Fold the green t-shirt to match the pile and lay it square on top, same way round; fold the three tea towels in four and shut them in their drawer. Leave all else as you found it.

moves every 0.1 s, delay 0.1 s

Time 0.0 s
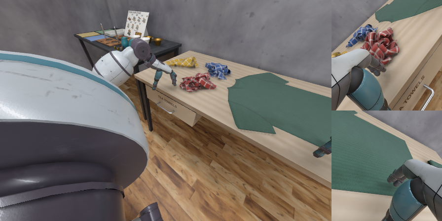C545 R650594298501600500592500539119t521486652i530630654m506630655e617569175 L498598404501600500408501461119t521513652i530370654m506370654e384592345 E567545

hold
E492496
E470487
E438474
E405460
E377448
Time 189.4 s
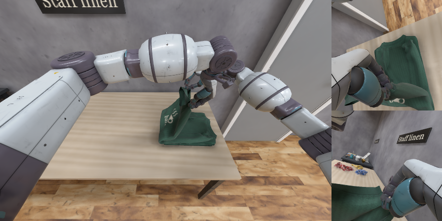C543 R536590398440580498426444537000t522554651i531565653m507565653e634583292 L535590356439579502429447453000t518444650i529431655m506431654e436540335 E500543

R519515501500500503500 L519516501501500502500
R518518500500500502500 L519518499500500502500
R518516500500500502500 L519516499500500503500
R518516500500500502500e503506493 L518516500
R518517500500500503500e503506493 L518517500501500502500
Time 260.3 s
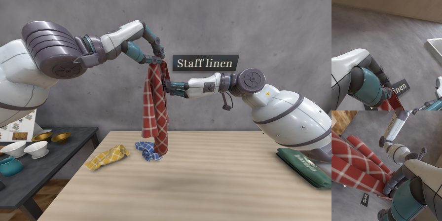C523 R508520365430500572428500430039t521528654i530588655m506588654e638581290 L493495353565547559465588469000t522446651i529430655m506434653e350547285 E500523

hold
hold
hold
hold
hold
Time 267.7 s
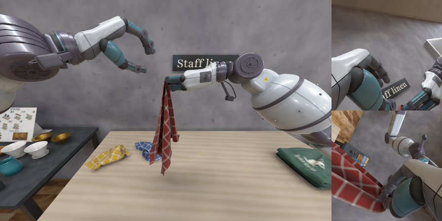C523 R507518369437523574424499435000t520557649i534566653m506568653e637563296 L481496343565548559465588468040t522472653i530411654m506412654e339546267 E500523

R501495503487504491500i495480491 L483505493498500502500
R502497503486504493500 L486505497497499502500
R502497503485504495500m501489495 L488506500497498502500
R502497503485503497500 L489507500497497502500
R501497503485503497500t507527486i491485493 L489507500497497503500
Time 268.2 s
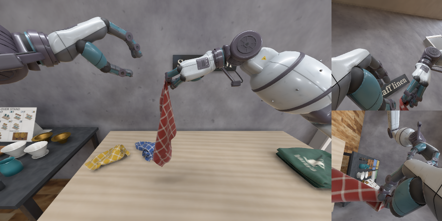C523 R508517370446549569419494441000t519559649i538562652m506569654e634551300 L472499340562552559463585464040t522472653i530411654m506412654e335544256 E500523

R501498504485503496500 L489508500498497503500
R501497504485504496500m501488494 L489509501498497502500e495496486
R501498504485504496500t507527486i492484492 L490510501497497502500e496496488
R501498504485503496500 L490510501497497502500
R502498505485503497500 L491511501497497503500
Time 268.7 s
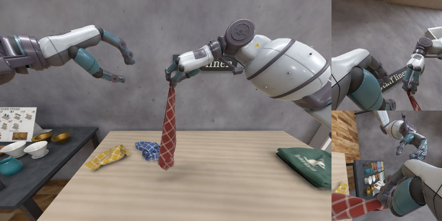C523 R509516371454570555415484450000t519560649i538561652m506569654e629543304 L466503340556557559461582458040t522472653i530411654m506412654e332543250 E500523

R501499505485504497500 L491513501497497503500
R501499505485504496500 L491513501498497502500
R502498504485503496500t506522488i495492496 L491513502498497502500
R501498504485503497500 L491513502497497502500
R501499505485504496500m501485493 L491514502497498503500
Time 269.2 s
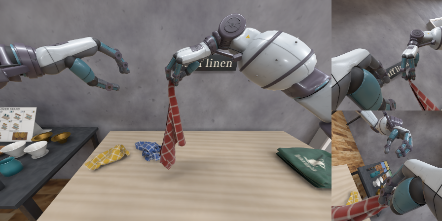C523 R510516372462586535411477461000t521566647i534556650m506571655e623537308 L461510341551562560461578452040t522472653i530411654m506412654e331544245 E500523

R502499505485504496500i495490494 L492514502497497503500
R502499505485503496500i495489494 L492514503497497502500
R502499505485503496500 L492515503498497502500
R501500505486504496500 L492515503498497502500
R501500504486504496500 L492515503497497502500
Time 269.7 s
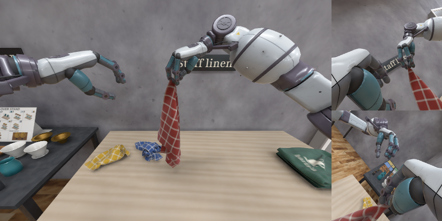C523 R511516374470595511407474474000t520566647i533556650m505570655e617531312 L457518343545567559460574446040t522472653i530411654m506412654e330545241 E500523

R501499504487504497500 L492515503496497501500
R501499504490505498500 L492515504494497499500
R502500503494506499500 L492514504492497497500
R502500501498506501500 L492515505489496494500
R502500500500507501500 L491515505487496492500
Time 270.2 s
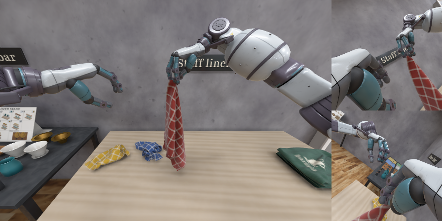C523 R512516375474596496404473487000t520566647i533556650m505570655e615530313 L452527344543572554465568436040t522472653i530411654m506412654e329546238 E500523

R502500501500507501500 L491516506487496492500
R501500501500507502500 L491516506488496492500
R501500501500507502500 L491518507488496492500
R502500501500507501500 L491518507487496492500
R502500500501507501500 L492518507487496492500
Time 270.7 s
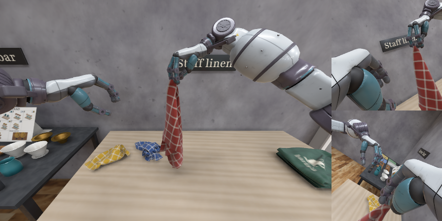C523 R513516376471596500404471500000t520566647i533556650m505570655e620530310 L448536347552576539480555419040t522472653i530411654m506412654e329547236 E500523

R502500500501508502500 L492519507487496492500
R502500501500508502500 L492520507487496492500
R502500501500507501500 L492519507488496492500
R501500501500507501500 L492520508488496491500
R501500500500507502500 L492521508487496491500
